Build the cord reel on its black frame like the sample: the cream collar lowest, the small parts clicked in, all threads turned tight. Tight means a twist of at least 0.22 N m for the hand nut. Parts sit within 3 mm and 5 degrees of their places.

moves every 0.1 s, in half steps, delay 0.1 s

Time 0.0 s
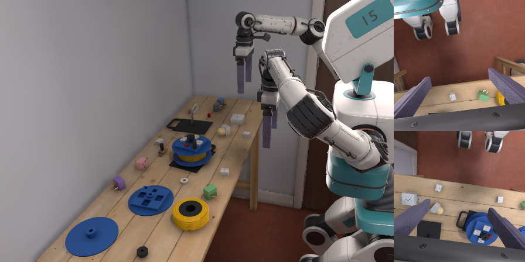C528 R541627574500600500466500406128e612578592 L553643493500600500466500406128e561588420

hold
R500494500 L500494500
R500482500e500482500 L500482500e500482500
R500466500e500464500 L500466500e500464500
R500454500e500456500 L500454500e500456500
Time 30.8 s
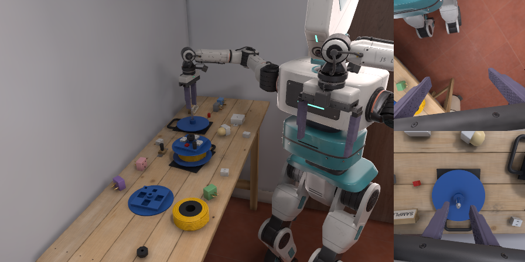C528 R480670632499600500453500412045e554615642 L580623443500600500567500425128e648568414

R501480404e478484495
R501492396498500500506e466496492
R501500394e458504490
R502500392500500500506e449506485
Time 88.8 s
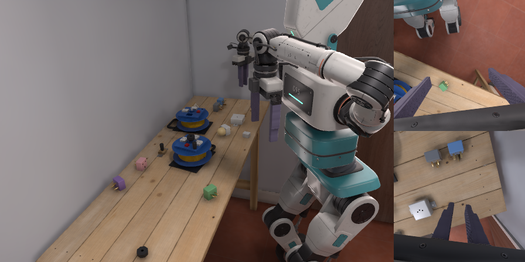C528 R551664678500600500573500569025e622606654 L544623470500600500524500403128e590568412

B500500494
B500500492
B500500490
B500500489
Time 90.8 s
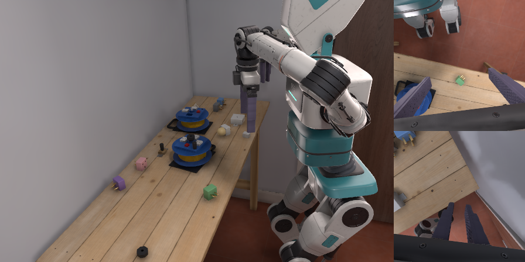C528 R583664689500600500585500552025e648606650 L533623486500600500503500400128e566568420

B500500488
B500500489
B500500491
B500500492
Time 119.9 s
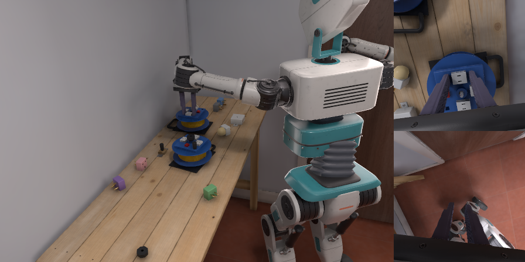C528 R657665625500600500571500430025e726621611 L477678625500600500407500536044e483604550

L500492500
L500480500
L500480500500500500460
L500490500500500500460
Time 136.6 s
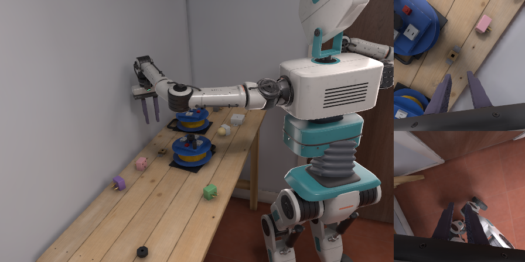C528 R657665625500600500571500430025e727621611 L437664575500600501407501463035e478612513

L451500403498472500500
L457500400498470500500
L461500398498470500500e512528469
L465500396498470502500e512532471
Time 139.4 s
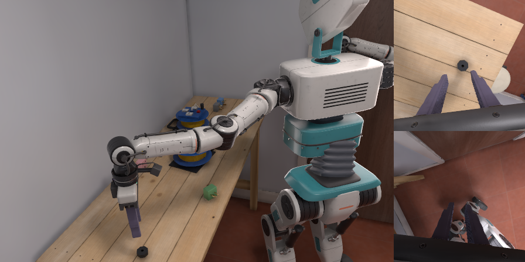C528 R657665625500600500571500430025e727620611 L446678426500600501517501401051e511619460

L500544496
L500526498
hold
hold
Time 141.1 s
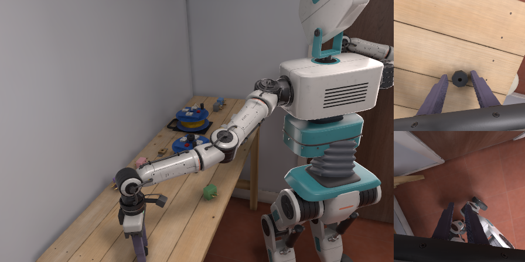C528 R657665625500600500571500430025e727620611 L447700424500600500507500400051e512630461

L500500500500500500460
L500500500500500500460
L500500500500500500490
L500500500500500500490
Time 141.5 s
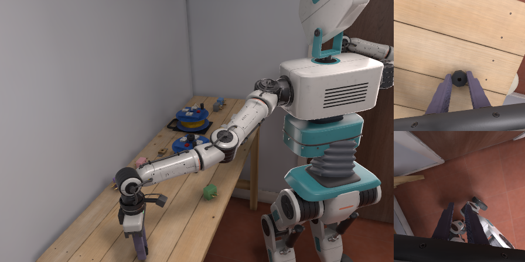C528 R657665625500600500571500430025e727620611 L447700424500600500507500400032e512630461

L500496500500500500490
L500472500
L500442500
L500416504
L497402510
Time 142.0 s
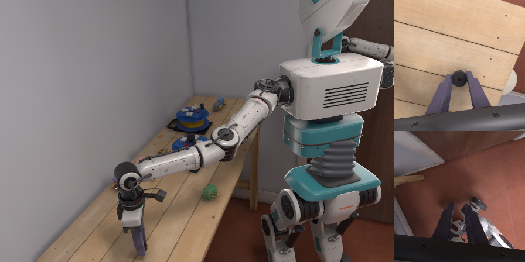C528 R657665625500600500571500430025e727620611 L447695424500600500507500400032e512627460

L491404528500498500500e502450494
L481412549500494500500
L474432571500492500500
L468454586502492500500
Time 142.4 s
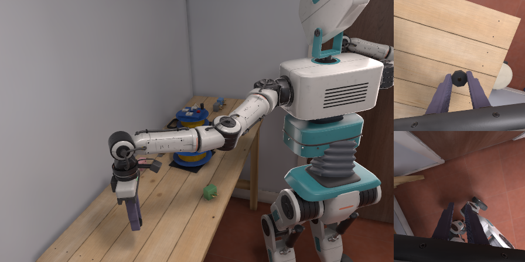C528 R657665625500600500571500430025e727620611 L444672430500600499509499400032e513617459

L463472596502492500500
L463486600502490498500
L463494602502490500500
Re500498500 L463498602502490500500e473488521
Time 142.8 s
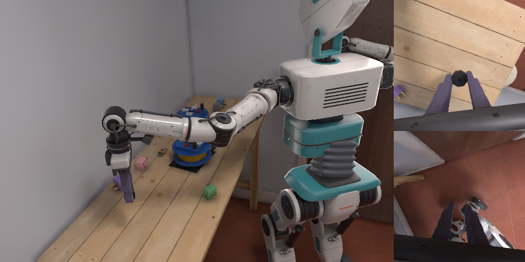C528 R657665625500600500571500430025e727620611 L437665451500600500516500401032e509616462

L465500600500490500500e469482524
L469500603500488500500e471482527
L471500605502488500500e473486529
L473502603502490500500e466492534
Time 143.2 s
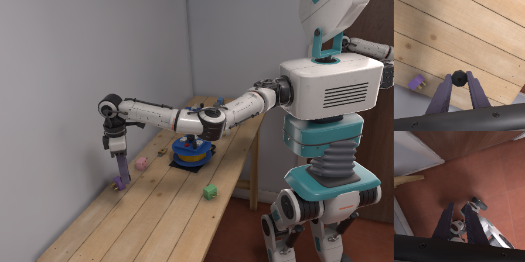C528 R657665625500600500571500429025e727620611 L430664471500600499523499403032e502613468

L475500605502490500500
L479500605500488500500
L483500605500488500500
L487500605502490500500
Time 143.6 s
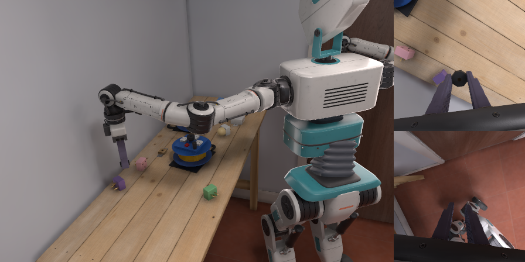C528 R657665625500600500571500430025e727620611 L424665497500600500532500405032e494612476

L491500608502490500500
L494500608500488502500
L498500608500488502500
L503498606502488500500
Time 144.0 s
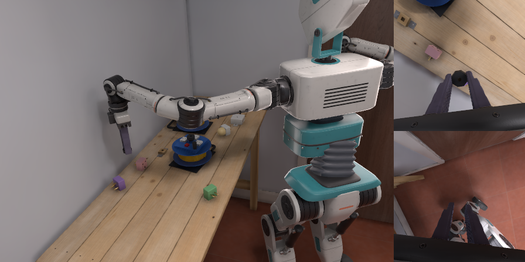C528 R657665625500600500571500430025e727620611 L421665521500600500541500409032e487613487

L509500605502488500500
L515500605500488500500
L523500605500488500500
L527500605500490500500
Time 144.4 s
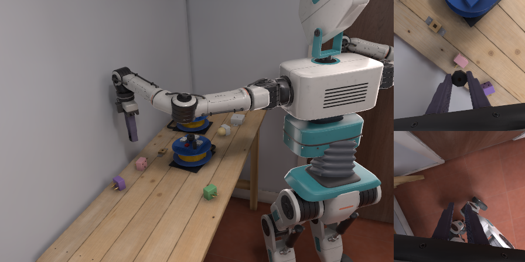C528 R657665625500600500571500430025e727620611 L423664545500600500549500413032e481614500

L533500602502490500500
L541500598502488500500
L547500597502488500500
L551500595500490500500
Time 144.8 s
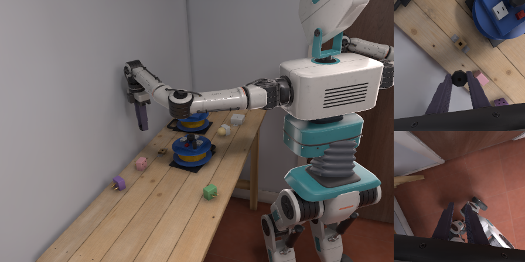C528 R657665625500600500571500430025e727620611 L430664565500600500555500417032e478615512

Re500500502 L558500589500490498500e495498550
L564500585500490498500
L566498585502490500500
L568502584502490500500
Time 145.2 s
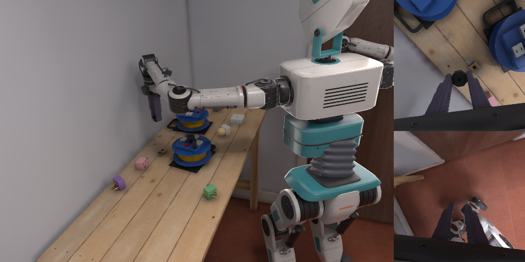C528 R657665625501600500571499430025e727620611 L444664588500600500563500422032e477616524

L568500584500490500500
L566500585500490500500
L566500585500490498500
Re500498500 L566502583502490498500e515496569
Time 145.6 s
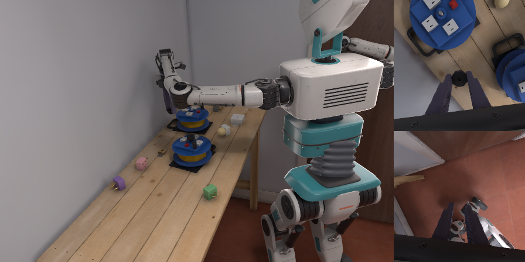C528 R657665625500600500571500430025e727620611 L457664605499600500568500427032e478617537

L564504581502490500500
L560506575500490500500
L549510563500492500500
L538510546502494500500
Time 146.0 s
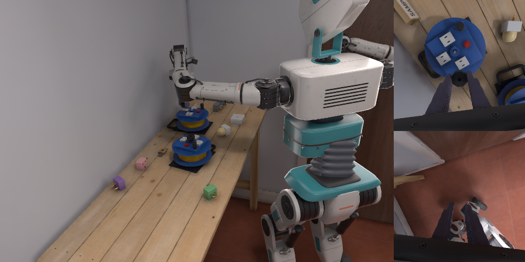C528 R657665625500600500571500430025e727620611 L473665625500600500575500433032e482617553

L524514531502496500500
L517518523
L509514512
hold
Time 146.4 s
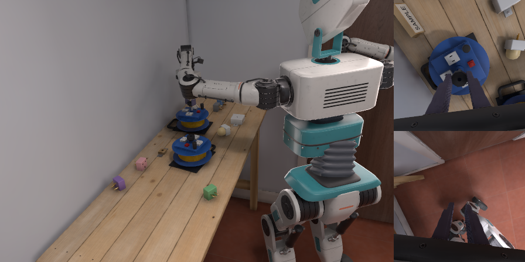C528 R657665625500600500571500430025e727620611 L480668633500600500577500436032e486618560

hold
hold
hold
L500506500500498500500
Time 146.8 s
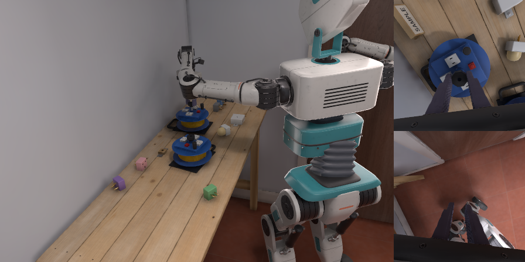C528 R657665625500600500571500430025e727620611 L480669633500600500577500436032e486618560

L500514500
L498516500
L498514500
L500516500
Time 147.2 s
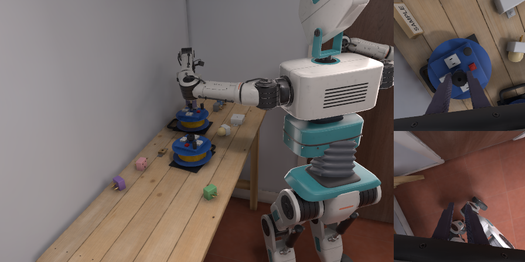C528 R657665625500600500571500430025e727620611 L480671633500600500577500436032e486619560

L500518500
hold
L498508500
hold
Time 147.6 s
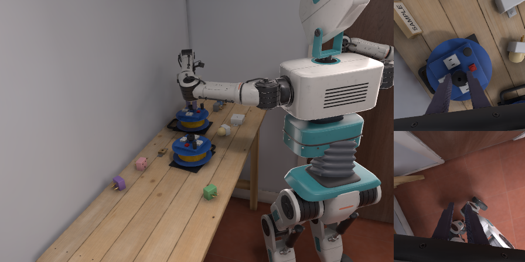C528 R657665625500600500571500430025e727620611 L480673633500600500577500436032e486620560

hold
L498498500
L498488500
L498478500
L498470500
hold
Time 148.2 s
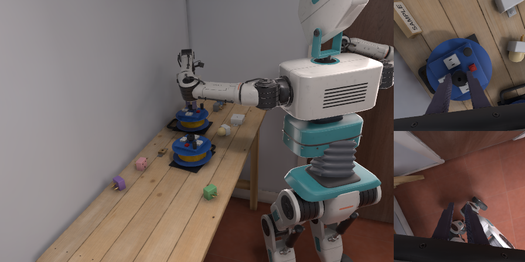C528 R657665625501600500571499429025e727620611 L480673633500600500577500436032e485620560

L504482504
hold
hold
hold
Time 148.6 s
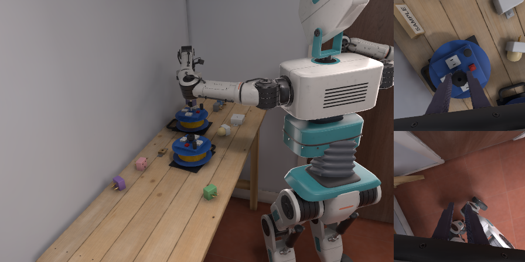C528 R657665625500600500571500430025e727620611 L480669633500600500577500436032e486618560

hold
L498508496
L496514494
L498514496
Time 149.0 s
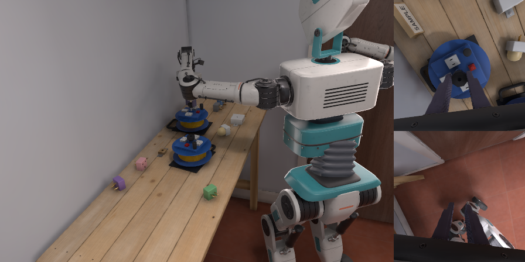C528 R657665625500600500571500430025e727620611 L480670633500600500577500436032e485619560

L500514498
L500516500
L498516500
L500510498
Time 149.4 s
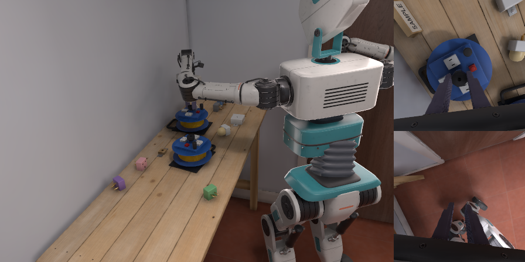C528 R657665625500600500571500430025e727620611 L479673633500600500577500436032e485620559

hold
hold
L500498498
L500488498
L500478498e500486504
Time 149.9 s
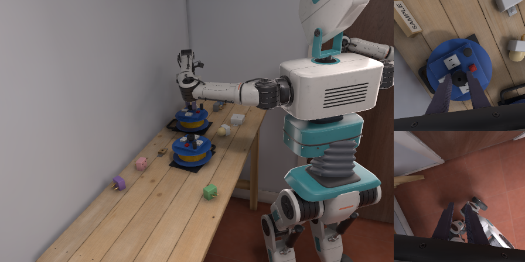C528 R657665625500600500571500430025e727620611 L479673633500600500577500436032e485620559

L500472498e500482502
L502470500
hold
hold
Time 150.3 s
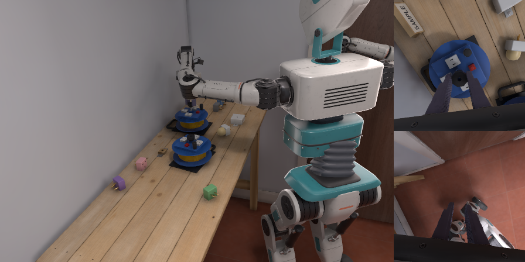C528 R657665625500600500571500430025e727620611 L480669632500600501577500436032e485618559

hold
hold
hold
L498508498
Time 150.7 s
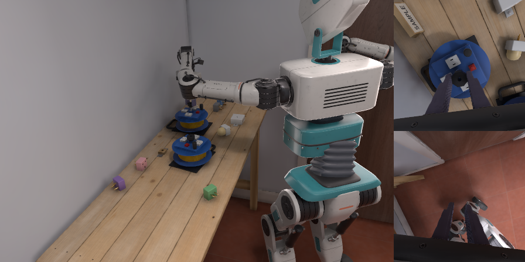C528 R657665625500600500571500430025e727620611 L479669632500600500577500436032e485618559

L496514494
L496514494
L500514498
L500516500
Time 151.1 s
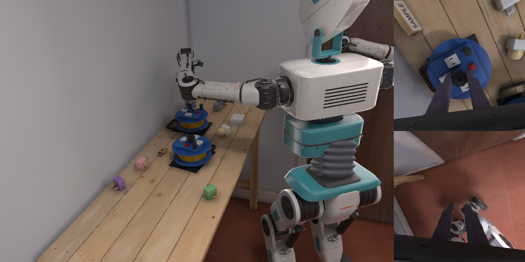C528 R657665625500600500571500430025e727620611 L479671632500600501577500436032e485619558

L498518500
L498510498
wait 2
L498498498
L498488498
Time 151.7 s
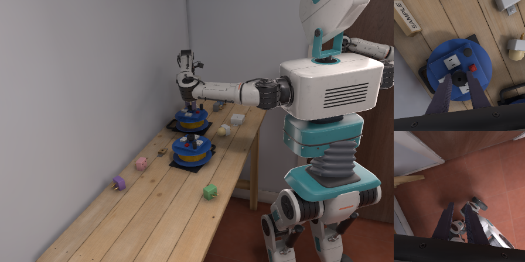C528 R657665625500600500571500430025e727620611 L479673632500600501577500436032e485620558

L498480498
L498472498
L502470500
L504484504
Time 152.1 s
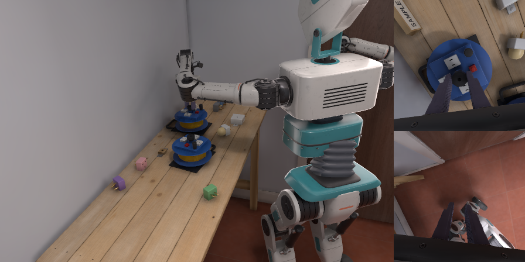C528 R657665625501600500571499430025e727620611 L478671631501600500577500436032e484619558

hold
hold
hold
hold
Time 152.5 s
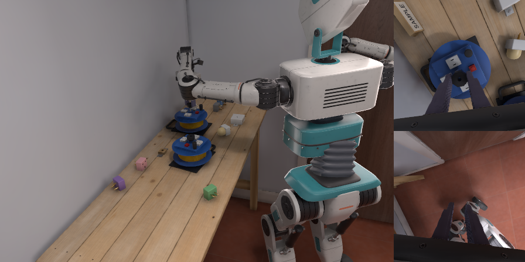C528 R657665625500600500571499430025e727620611 L479669632500600500577500436032e485618558

L498506496
L494510494
L496512496
L498514498
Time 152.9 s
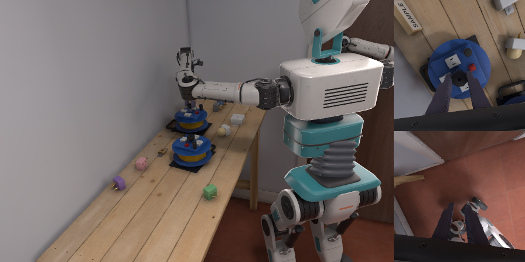C528 R657665625500600500571500430025e727620611 L478670631500600500577500436032e484619558

L500516498
L500516498
L498510500
hold
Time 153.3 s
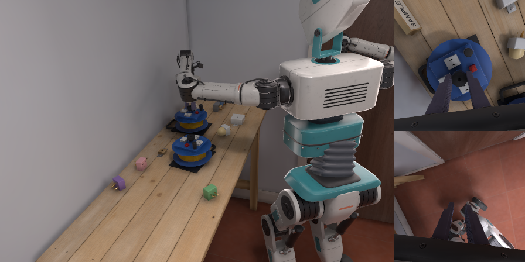C528 R657665625500600500571500430025e727620611 L478673631500600501577500436032e484620557

hold
L498498498
L498486498
L498478498
